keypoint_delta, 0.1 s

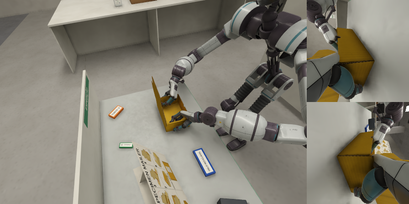R -1 869 852, -75 64 -16, 21 0 -98, 11, tips 19 43 151, 30 76 154, 6 74 152. L 65 878 631, -74 62 -28, 33 -4 -94, 6, tips 21 -44 153, 30 -70 154, 6 -72 154. Base. Camera 904, -6 71 70, 100 8 0

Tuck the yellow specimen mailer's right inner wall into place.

R500501498502500490498500511t505525490i499483493m500493497 L500508501496497504500497493t502491498i500501500m500501499 B500500500
